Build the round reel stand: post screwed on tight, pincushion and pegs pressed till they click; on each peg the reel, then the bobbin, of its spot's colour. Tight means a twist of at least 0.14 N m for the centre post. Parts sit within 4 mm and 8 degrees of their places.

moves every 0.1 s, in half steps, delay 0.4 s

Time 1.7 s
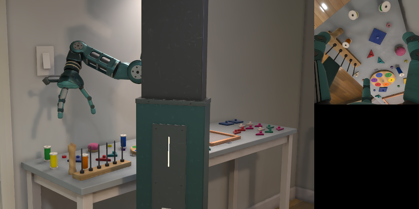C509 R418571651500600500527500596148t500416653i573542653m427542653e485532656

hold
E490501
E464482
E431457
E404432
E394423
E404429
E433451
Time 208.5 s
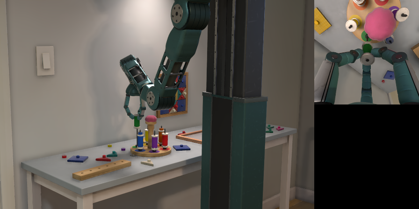C509 R479586705499600501456501410019t500484652i516509652m485509652e505556638

R500540500t500499500m499501500
R500526500t500498500i501501500m499501500
R500512500t500498500i502501500m498501500
Rt500494500i505503500m496502500
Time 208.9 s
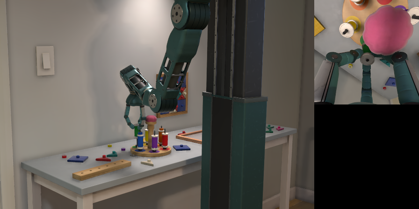C509 R479599705499600501456500410021t500483653i517510652m484509653e507558635

Ri504502500
Rt500496500i502501500
R500498500
R500486500t500499500
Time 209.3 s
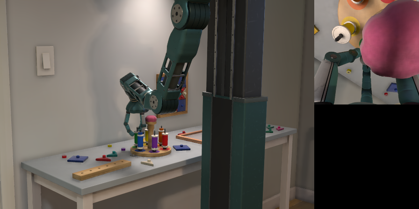C509 R479604705499600501456500410025t500480652i519511652m482510653e508559635

R497474499
R480470497500498500500
R462478495499496498500t500502500i498499500m501499499
R447508496499494498500t500504499i496498499m505497498
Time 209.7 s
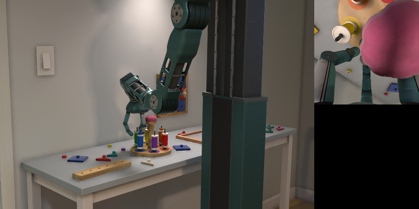C509 R479603705499600501456501410033t500475652i522513652m479512653e508558635

R440538499497494499500t500501500i498499500m501500500
R448556504497492499500
R464560507500492500500
R481550505501494502500
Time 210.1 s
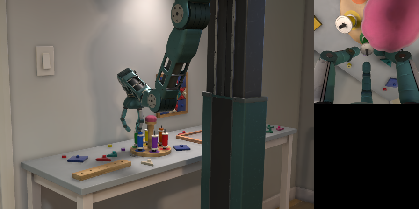C509 R473598704499600501458501409031t500476652i521512652m480512652e504556636

R493532503501496502500
R498514501
hold
hold
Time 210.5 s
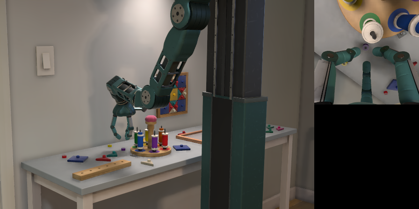C509 R463610705500600500463500407029t500477652i520511652m480511653e499554638

R502508499
R504518500
R504526500
R503526501502500499500
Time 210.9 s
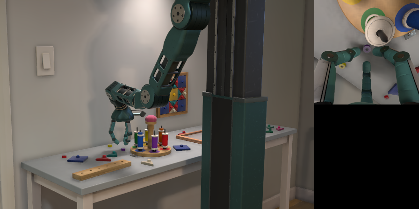C509 R463613705500600500464500407030t500477652i520511652m480511653e499554638

R500524500
R499518498t500503500i498499500m503498500
R500510500t500505500i496498500m505497500
Rt500505500i496498500
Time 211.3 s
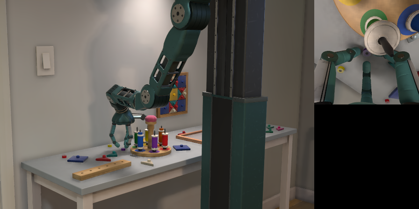C509 R463617705500600500464500407030t500477652i520511652m480511653e499554638

R502504499t500505500i496498500m505497500
Rt500505500i496498500m505497500
Rt500505500i496498500m505497500
Rt500501499i498499499m502499499
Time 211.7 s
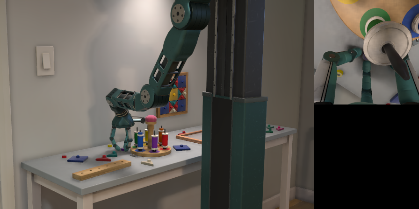C509 R463620705500600501464501407022t500481652i517510652m484509653e499554639

Rt500504497i494496496m506496496
Rt500507496i490494494m510494494
R502502499t500508496i489494494m512493494
R502490499
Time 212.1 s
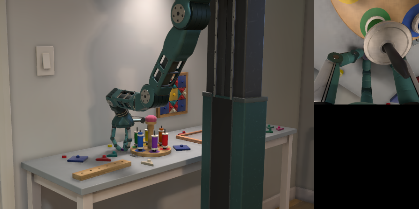C509 R463620705500600501464501407017t500484653i516509653m486508653e499554639

R504474499
R505448496m511494494
R508430488500502500500
R518420474500504500500
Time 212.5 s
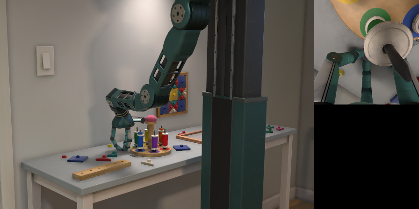C509 R463620705500600501464501407015t500485652i515508652m487508652e499554638

R529418457
R539418449500504500500
R546424446
R557430447497506499500
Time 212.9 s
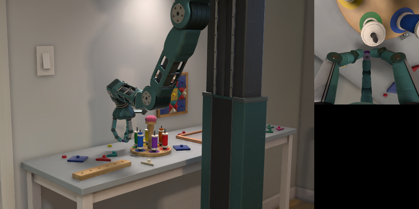C509 R466606703500600501463501407015t500485652i515508652m487508652e501556636

R567438451497510499500
R577452461499516498500
R585470470499520498500
R580494485497522499500
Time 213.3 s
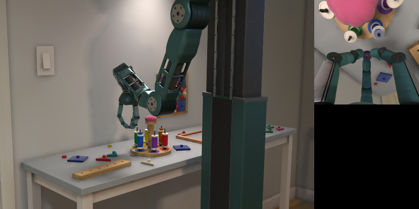C509 R475589691499600501460501408015t500485652i515508652m487508652e507560629

R565514497497522499500
R539522502499516498500
R518522504502508499500
R507514502
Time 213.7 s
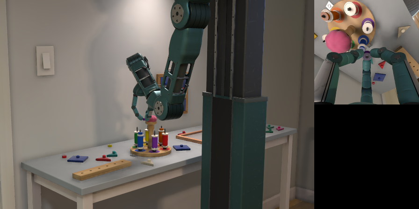C509 R492582685499600501448501415015t500485652i515508652m487508652e514563625

R502504499500502500500
hold
hold
R503512503
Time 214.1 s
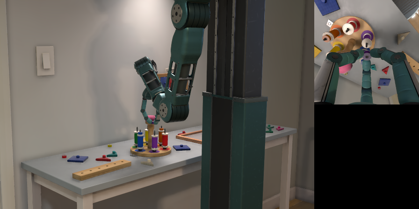C509 R498586685500600501442501419015t500485652i515508652m487508652e517564623

R504524505499500503500
R503528503
R502528499t500505498i492495496m508496496
R499528498t500502499i497498499m503498499
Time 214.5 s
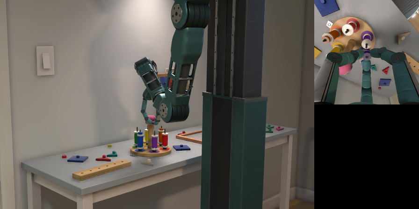C509 R498587686500600501441501419015t500485652i515508652m487508652e517564622

R499528498t500499500i501500500m499500500
R499524498t500499500i501501500
R499520498t500498500i502501500m499501500
R497512499t500498500i502501500m498501500
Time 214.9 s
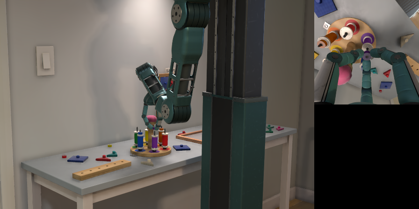C509 R499594686499600501441500419016t500484652i515509652m486508652e519565620

Rt500497500i502501500m498501500
Rm497502500
Rt500498500
R500498500
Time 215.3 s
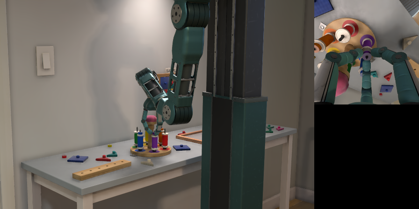C509 R498598686499600501441500419021t500482652i517510652m485509653e520565618

R500488500t500499500
R503476501
R515464501500498500500
R532458505500494500500t500498500i502501500m498501500
R551456517500490500500
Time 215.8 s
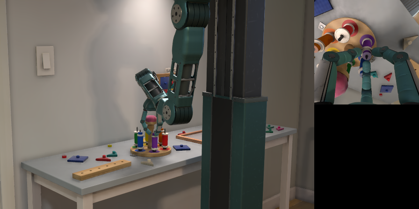C509 R498597686499600501441500419026t500479652i518511652m482511653e520565619

R566458533500486500500
R564474557499482498500
R552492577499480498500
R533512588499480498500
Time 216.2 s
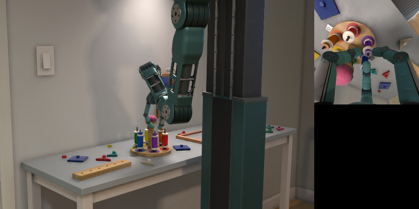C509 R505588687498600501445500417029t500477652i519511652m480511653e520565621

R515528592501480497500
R501540594502478499500
R489544592502476499500
R482548588502476499500
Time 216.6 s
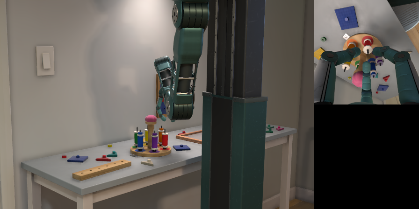C509 R516586702499600500457499410030t500477652i520512652m480512653e522562632

R476554586502476499500
R474556580502474499500
R472556574503472501500
R476554560503476501500
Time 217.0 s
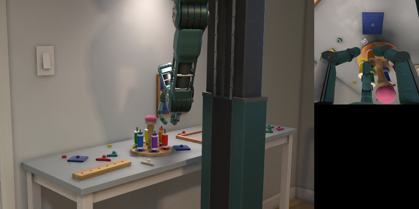C509 R515594720500600499471499404030t500477652i520512652m480512653e522558641

R480548544503480501500
R486538526503486501500
R492528514
R495514504502498499500
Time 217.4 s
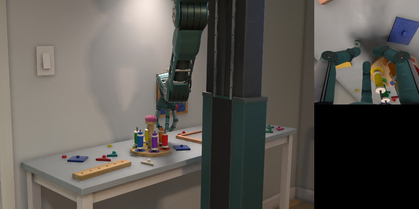C509 R510607738500600499492499400030t500477652i520512652m480512653e520548656

hold
hold
hold
hold
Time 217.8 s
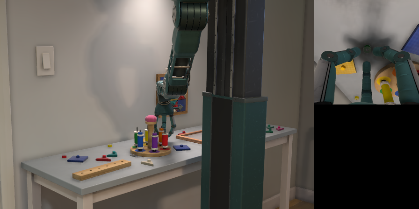C509 R508613742500600500498500400030t500477652i520512652m480512653e519545660

R502510499
R504518499
R504524499
R502526499
R500524500
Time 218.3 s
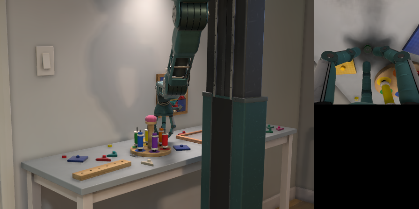C509 R508613742501600500499500400030t500477652i520512652m480512653e519545660

R500518500501500502500t500502500i498499500m503498500
R500512500t500504500i496498500m505497500
R500506500500500500500t500504500
Rt500504500i496498500m505497500
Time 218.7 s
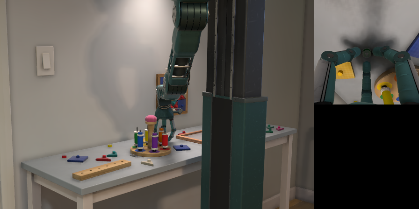C509 R509619742501600500498500400030t500477652i520512652m480512653e519543662

Rt500504500i496498500m505497500
Rt500504500i496498500m505497500
Rt500504501i499500500m501500500
Rt500501499i497498498m504498498
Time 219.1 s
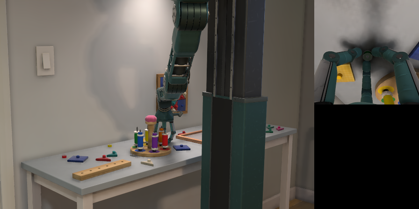C509 R508620742500600500499500400022t500481652i517510652m483510653e519543662

Rt500504497i492496496m508495496
R503504497t500507496i488493494m512493494
R503490497t500508496m512493494
R501472497
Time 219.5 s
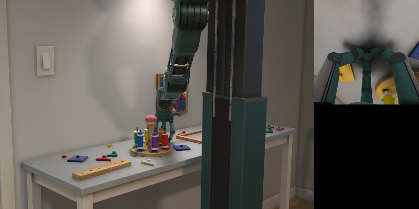C509 R508620742500600500499500400017t500484653i516509653m485509653e519543662

R495454498500502500500
R488442490500506500500
R471434474500514500500
R452430458500524500500
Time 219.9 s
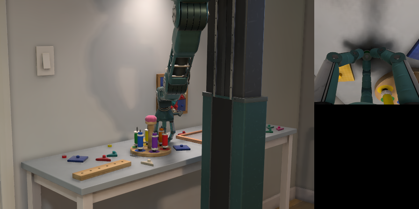C509 R509618742500600500498500400015t500485652i514508652m487508652e519544661

R444428448498530501500
R442426443498534501500
R443428440497536499500
R444434435497538499500
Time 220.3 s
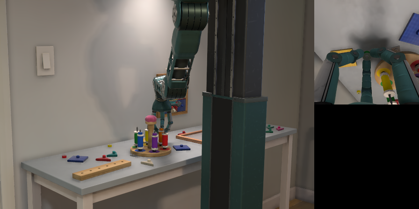C509 R503604737500600501488501401015t500485652i514508652m487508652e516549655

R443444427498538501500
R444456423500536500500
R451480426499528498500
R461504436497520499500
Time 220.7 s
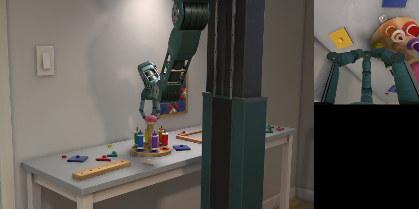C509 R491589724500600501463500407015t500485652i514508652m487508652e509551649

R475518456497512499500
R489520476498506501500
R497514491498502501500
hold
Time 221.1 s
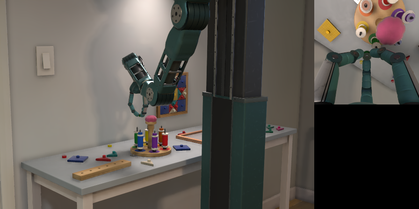C509 R480584708500600501444501417015t500485652i514508652m487508652e503553643

hold
hold
R501510497
R500522496497500499500
